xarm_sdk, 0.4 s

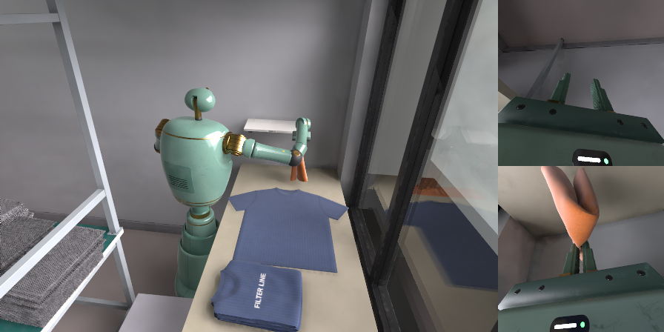R 557 -434 1083, 45 16 -88, -34 94 0, 8. L 318 159 813, 31 1 -95, -2 100 0, 39. Base. Camera -1191 -948 1877, 79 40 -47, 46 -89 1
right.set_servo_cartesian([556.9, -434.0, 1083.3, 180.0, 28.2, -160.2])
right.set_gripper_position(60)
left.set_servo_cartesian([318.1, 159.2, 812.8, 180.0, 17.9, -178.6])
left.set_gripper_position(304)
base.move(0.0, 0.0, 0.0)

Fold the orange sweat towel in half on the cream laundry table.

right.set_servo_cartesian([556.9, -434.0, 1083.4, 180.0, 28.3, -160.2])
right.set_gripper_position(35)
base.move(-0.1, -0.1, 0.0)
